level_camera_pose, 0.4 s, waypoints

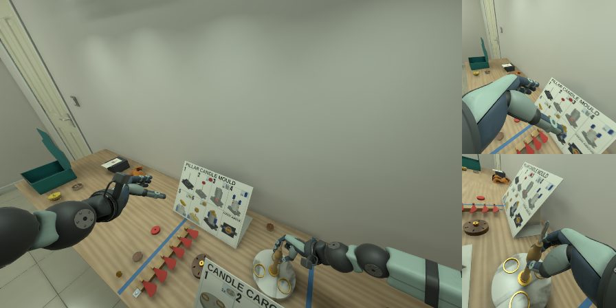R 174 595 291, -52 85 -10, -19 0 98, 18, tips 10 24 103, 21 54 106, 6 55 106, -9 36 47. L -218 307 329, 60 55 58, 70 0 -72, 81, tips 13 10 103, 18 -89 104, 3 -89 105, -11 -90 102. Base. Camera 746, 0 51 86, 100 0 0
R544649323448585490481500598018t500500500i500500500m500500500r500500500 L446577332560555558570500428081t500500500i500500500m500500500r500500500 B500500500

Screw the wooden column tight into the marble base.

R544649323448585493487500599003t511525490i496484493m498484492
